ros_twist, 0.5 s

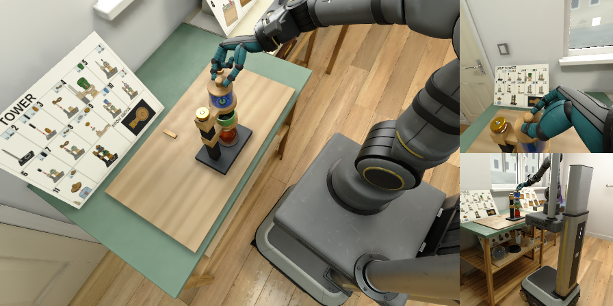R 432 48 1049, -3 77 -64, 100 0 -4, 13, tips 15 21 105, 15 55 106, 5 37 53. Base. Camera 137 320 1486, 33 -29 -90, -77 -64 -8

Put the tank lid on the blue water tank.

twist: {linear: {x: -0.034, y: -0.088, z: 0.186}, angular: {x: 0.00, y: 0.00, z: 0.00}}
gripper: {position: 0.041}
thumb: {thumb_x: -0.004, thumb_y: -0.023, thumb_z: 0.000}
index: {index_x: -0.004, index_y: 0.027, index_z: 0.000}
middle: {middle_x: 0.000, middle_y: 0.000, middle_z: 0.011}
cmd_vel: {linear: {x: 0.000, y: 0.000}, angular: {z: 0.000}}
